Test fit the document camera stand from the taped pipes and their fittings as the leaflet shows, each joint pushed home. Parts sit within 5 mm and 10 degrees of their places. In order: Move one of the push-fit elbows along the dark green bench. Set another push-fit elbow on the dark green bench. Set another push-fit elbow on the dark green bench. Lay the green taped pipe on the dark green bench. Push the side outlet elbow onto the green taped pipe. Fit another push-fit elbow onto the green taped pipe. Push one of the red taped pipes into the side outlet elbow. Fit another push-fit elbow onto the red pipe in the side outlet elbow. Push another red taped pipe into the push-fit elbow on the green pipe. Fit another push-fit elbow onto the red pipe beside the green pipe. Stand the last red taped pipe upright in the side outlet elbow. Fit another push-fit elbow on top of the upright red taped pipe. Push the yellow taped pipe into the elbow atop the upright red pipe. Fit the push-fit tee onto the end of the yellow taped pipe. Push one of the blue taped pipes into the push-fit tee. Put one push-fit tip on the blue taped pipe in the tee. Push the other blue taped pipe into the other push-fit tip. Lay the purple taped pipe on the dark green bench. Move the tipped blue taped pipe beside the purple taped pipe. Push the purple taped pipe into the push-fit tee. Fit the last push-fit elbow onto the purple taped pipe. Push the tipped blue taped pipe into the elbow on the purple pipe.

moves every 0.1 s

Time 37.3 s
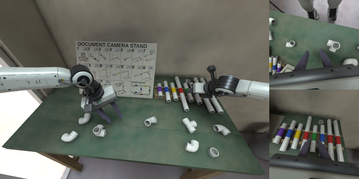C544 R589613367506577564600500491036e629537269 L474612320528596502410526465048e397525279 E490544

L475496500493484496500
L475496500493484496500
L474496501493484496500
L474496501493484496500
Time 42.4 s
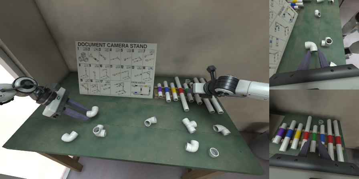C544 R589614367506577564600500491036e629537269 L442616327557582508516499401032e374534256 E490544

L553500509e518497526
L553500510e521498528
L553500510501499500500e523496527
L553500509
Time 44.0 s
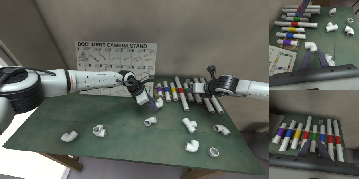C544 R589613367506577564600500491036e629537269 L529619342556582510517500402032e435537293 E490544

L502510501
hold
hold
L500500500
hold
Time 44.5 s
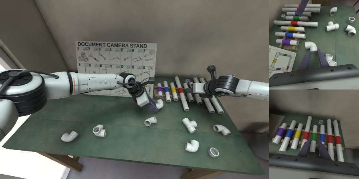C544 R589613367506577564600500491036e629537269 L529621343556582510518500402032e436538293 E490544

hold
hold
L500504500
L500510500
L500515500
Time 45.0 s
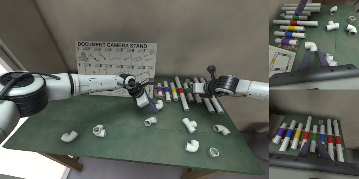C544 R589613367506577564600500491036e629537269 L529623343557582510517500402032e436540293 E490544

L500517500
L500513500
L500507500500500500516
L500503501
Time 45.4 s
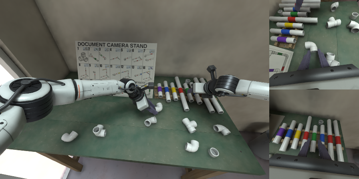C544 R589613367506577564600500491036e629537269 L530628343557582510517500402032e438544292 E490544

L500501500
hold
hold
hold
L499499500
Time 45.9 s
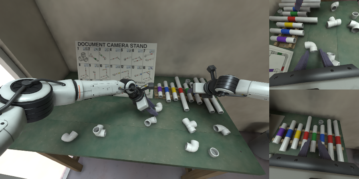C544 R589613367506577564600500491036e629537269 L530628343557582510517500402048e438544292 E490544

L498495500
L495489499
L490481498
L485475497
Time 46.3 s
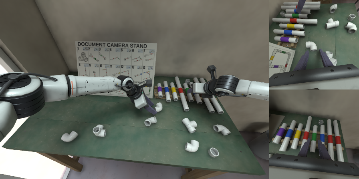C544 R589613367506577564600500491036e629537269 L526622342557582510518500402048e434540292 E490544

L475477494500502500500
L466483490500504500500e466484495
L457489487499506500500e460491491
L451494485499508500500e456498487
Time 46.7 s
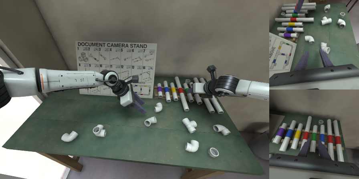C544 R589613367506577564600500491036e629537269 L510615337557582506511500401048e419533290 E490544

L449497485499508500500e457501484
L449497485500508500500e459501482
L449496484499508500500
L449495484499508500500
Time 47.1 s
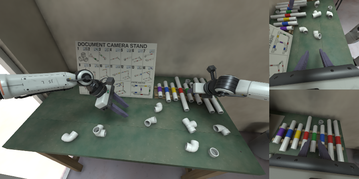C544 R589614367506577564600500491036e629537269 L487613331557582499499500400048e400534282 E490544

L449495484500508500500
L449494484499508500500
L449493484499508500500
L448494485499508501500e477497478
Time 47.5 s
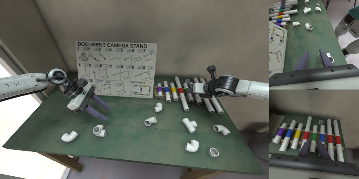C544 R589614367506577564600500491036e629537269 L464611324557582493487500401048e386534270 E490544

L449496485499508501500e480496478
L449498485500508500500e482499479
L449501485500508500500
L449504485499508500500
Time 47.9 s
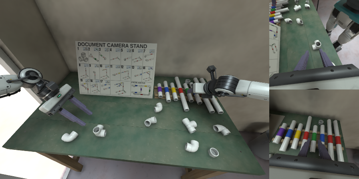C544 R589614367506577564600500491036e629537269 L441610317556582486475500403048e377534260 E490544

L449507485499508501500
L450510485500507501500
L449512485500507500500
L451512485499508500500e496504492
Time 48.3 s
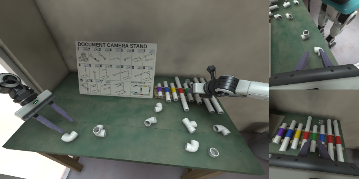C544 R589614367506577564600500491036e629537269 L418615310554581479465500406048e373537254 E490544

Re500498500 L461509488499507501500e498500497
L472506492500504501500
L486503496
L496502499
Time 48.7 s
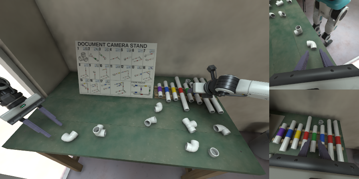C544 R589613367506577564600500491036e629536269 L408616307553582476460500408048e372537252 E490544

L500500501
hold
L500500500500501500500
hold
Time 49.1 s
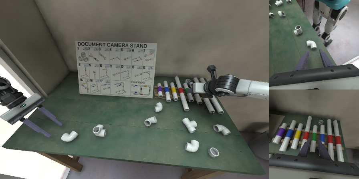C544 R589613367506577564600500491036e629536269 L408617307552582476459500409048e372537252 E490544

hold
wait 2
L506509498
L511518496500499501500
L514522494
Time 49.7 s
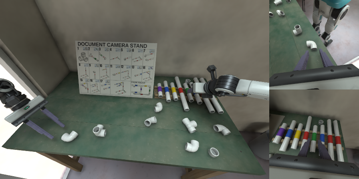C544 R589613367506577564600500491036e629536269 L410620306552582476459499409048e372538252 E490544

L514522494
L511516495
L506509498
L502504499
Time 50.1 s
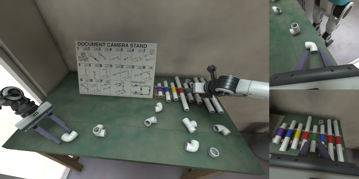C544 R589613367506577564600500491036e629536269 L415628304552582476460499408048e373541252 E490544

hold
hold
L500499500501500500460
L500499500500500500460
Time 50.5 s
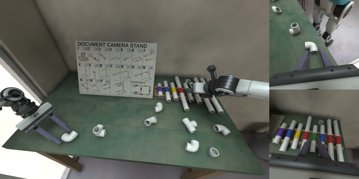C544 R589613367506577564600500491036e629536269 L415628304552582477460500409048e372541252 E490544

L500500500500500500460
L500501500500500500464
L500500500
L500495500
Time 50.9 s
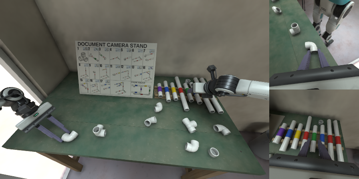C544 R589613367506577564600500491036e629536269 L415628304552582477460499408032e372541252 E490544

L500489500
L501480501
L505473501
L516473502500498499500e498486498
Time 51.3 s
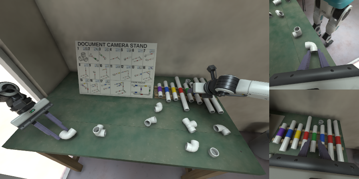C544 R589613367506577564600500491036e629536269 L416620304552582477460499408032e371538250 E490544

L529477503500496499500
L541483504500494500500
L549488506500493500500
L551489507500493499500
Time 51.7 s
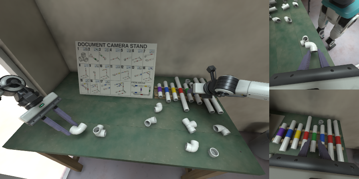C544 R589614367506577564600500491036e629536270 L433612306553583481468499405032e372535252 E490544

L551490507500493499500
Re500501500 L552491506500493499500e510493516
L552492506500493499500
L552494506500493499500
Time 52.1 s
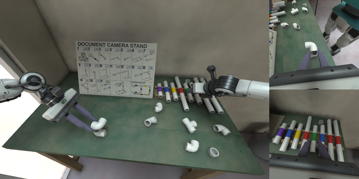C544 R589613367506577564600500491036e629536270 L453608309555582486476499403032e376532259 E490544

L552496507500492500500
L552498507500492500500
L552499506501493499500e523494525
L552501506501493499500e527491526
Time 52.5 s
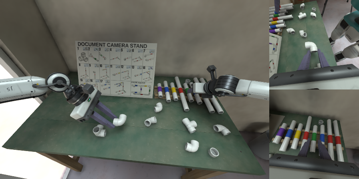C544 R589613367506577564600500491036e629536270 L479607312557582493489499401032e386530270 E490544

L552502506500492499500
L551504506500492500500
L551505507501493500500
L551507507501493499500
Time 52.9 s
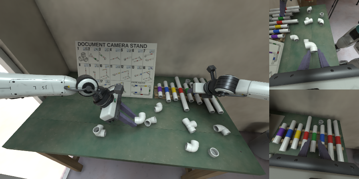C544 R589613367506577564600500491036e629536270 L503609314557582499500499400032e402527282 E490544

L550509507500492499500
L550510507500492500500e551491519
L550510507501493500500e552490515
L547512506501493500500e549498511
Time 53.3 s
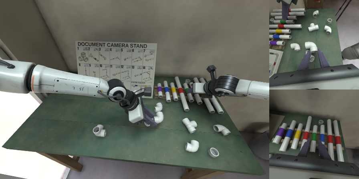C544 R589613367506577564600500491036e629536270 L525613317557582506511499401032e423524290 E490544

L540514506501494500500e544501507
L525515505501496500500e531505504
L510516503e515509502
R500500500 L502511501500499499500e505507501
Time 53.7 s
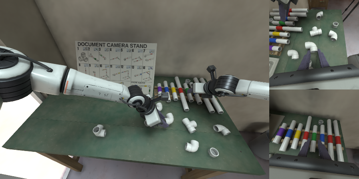C544 R589614367506577564600500491036e629536270 L538620318556582510517500401032e437527293 E490544

hold
hold
hold
hold
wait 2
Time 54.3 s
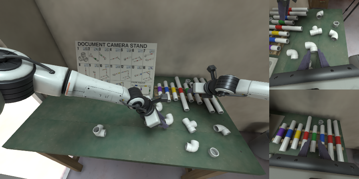C544 R589613367506577564600500491036e629536269 L538621318557582510517500402032e437527293 E490544

R500499501 L500504500
R500498502 L500509500500500501500
L500515500500499501500
L499517500
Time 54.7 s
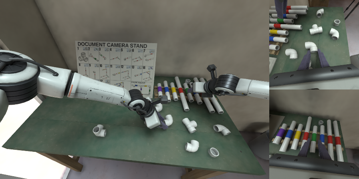C544 R589613368506577564600500491036e629536270 L538624318556582510518500402032e439529293 E490544

L499513500
L500506501500500500516
L500503500
hold
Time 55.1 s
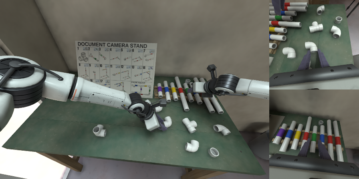C544 R589613368506577564600500491036e629536270 L537628319556582510518500402032e440531293 E490544

hold
hold
hold
L500499500
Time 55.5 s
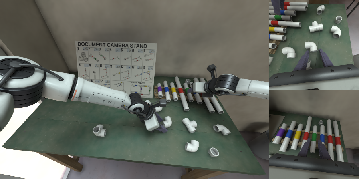C544 R589613368506577564600500491036e629536270 L537628318556582510518500402048e440531293 E490544

L498495500
L495489499
L490480498
L485474498500501501500
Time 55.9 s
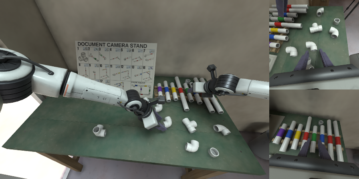C544 R589613368506577564600500491036e629536270 L534622318556582510518500402048e437527293 E490544

L474476496499502504500
L463482494499503507504
L454488494499504510500
L447493493499505512500
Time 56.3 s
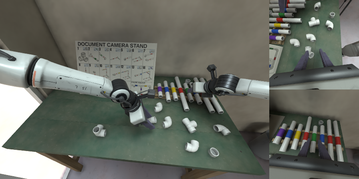C544 R589613368506577564600500491036e629536270 L516614316546589507513501401052e425519290 E490544

L443495493499505513500
L442496493499505513500e476482488
L443495493499506513500e478482487
L443495493498506513500
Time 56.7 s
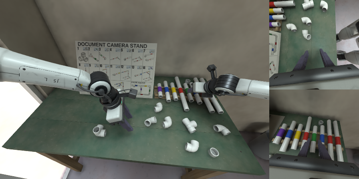C544 R589613368506577564600500491036e629536270 L491612313529596504505502400052e413511284 E490544

L442495493498505514500
L442494493499505514500
L442494493499506514500e484485485
L444494494499505513500
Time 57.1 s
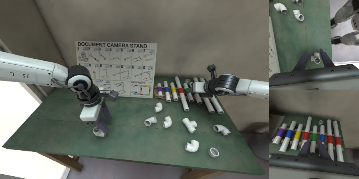C544 R589613368506577564600500491036e629536270 L466609310510600501496501400052e404505278 E490544

L455495495499504511500e484495488
L468497497499503508500e486503492
L483499498e492504496
Le498502499
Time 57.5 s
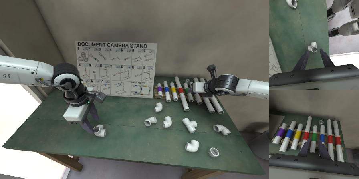C544 R589613368506577564600500491036e629536270 L454607308501600500493500400052e398504273 E490544

L500500500500500501500
R501500500
hold
hold
hold
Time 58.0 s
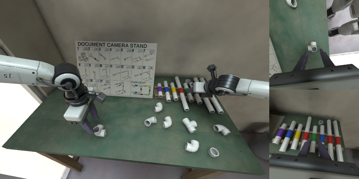C544 R589613368506577564600500491036e629536270 L454607308500600500493500400052e398504273 E490544

R500510508500500501500 L500511501
R501519516 L500522501500501500500
R501525520 L500528501e498522508
R501524520 L500528500e495526507
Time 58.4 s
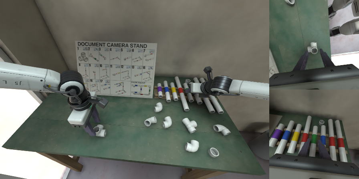C544 R589620374506577564600501491036e626538275 L454615309500600500492500400052e398510276 E490544

R501517515 L499520500e499515505
R501510508 L500511500e501507503
R501504503 Le500503501
hold
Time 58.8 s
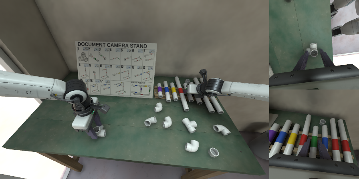C544 R590626378506577564600501491036e623540279 L454622309500600500492500400052e398515278 E490544

hold
R500500500500499500464 L500500500500500500460
L500500500500500500460
L500500500500500500460
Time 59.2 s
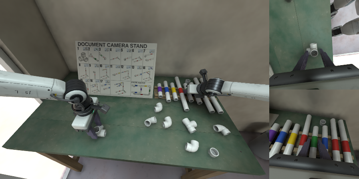C544 R590625378505577564600501491028e623540279 L454622309500600500492500400052e398515278 E490544

hold
L500500500500500500460
L500500500500500500490
L500500500500500500490
L500500500500500500490
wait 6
R500499500
R500495500 L500498500500502500500
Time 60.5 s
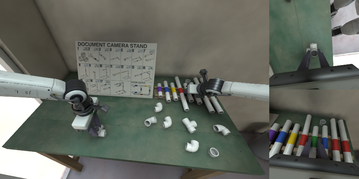C544 R590625378505577564600501491026e623539279 L454622309500600500492500400032e398515278 E490544

R500489500 L500496500500506500500
R499480499 L500496500500511500500
R496474497500499500500 L500498500500515500500
R488477493500495500500 L500500500500517500500
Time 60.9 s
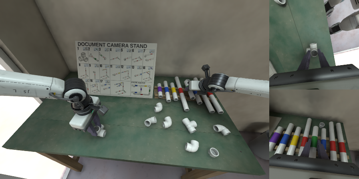C544 R589617378505577564600501492026e625537277 L454620309500600500476500403032e398515277 E490544

R479484487500491500500 L500500500501518500500
R469493480500487500500 L500500500501518500500
R462498475500483500500 L500500500500517500500
R460501473500482500500 L499500500500517501500
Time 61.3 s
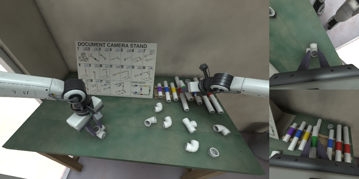C544 R576613369493577564599500512026e627536273 L454620309500600501451500413032e397516277 E490544

R460502473500482501500 L500500501500518501500e502498501
R459501473500482501500 L501500500500518500500
R459500472500482500500e500497501 L500499500500517500500
R460499472500482500500 L499500500500517500500
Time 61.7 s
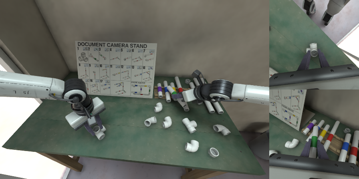C544 R558613357475576560592500538026e628536271 L454620309500600501429500430032e397515277 E490544

R460499472500482500500 L500500500500517500500
R460499472499482500500 L500500500500517500500
R460498472499482501500 L500500500500518501500
R460498472500482501500 L500500500500518501500
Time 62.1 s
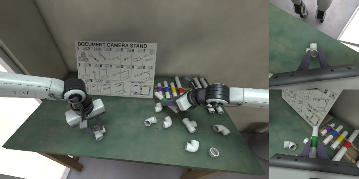C544 R540613345460577550578500562026e627536273 L454620309499600501412500452032e397516277 E490544

R460498471500482500500e493497513 L500500500500517500500
R460500471500482500500e490498516 L500500501500517500500
R461503471500483500500e488500518 L500500501500517500500
R462506470500483500500e486501520 L500500500500517500500e501497500
